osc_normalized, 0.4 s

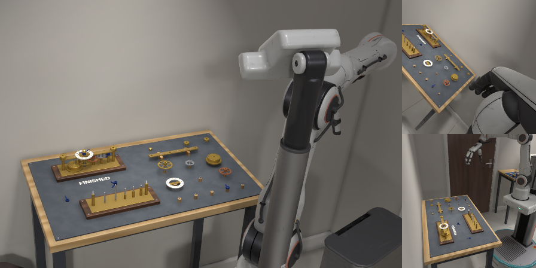R 304 -442 337, 0 0 -100, 100 0 0, 136, tips 21 -16 175, 30 148 177, 6 149 178, -18 150 173, -40 147 146. Base. Camera -521 820 1067, 63 -60 -49, -66 -75 8

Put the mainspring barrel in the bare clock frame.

[-0.009, 0.009, 0.006, 0.000, 0.000, 0.000, -1.00, 0.000, 0.000, 0.000, 0.000, 0.000, 0.000, 0.000, 0.000, 0.000, 0.000, 0.000, 0.000, 0.000, 0.000, 0.000, 0.101, -0.082, 0.000]
